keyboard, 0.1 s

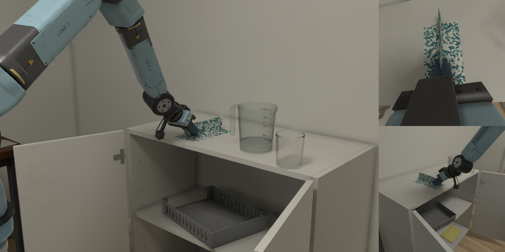R 11 386 1475, 50 63 59, 77 0 -64, 7. Camera 1205, 0 24 97, 100 1 0

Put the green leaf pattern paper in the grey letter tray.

> a2 r13 s3 x2
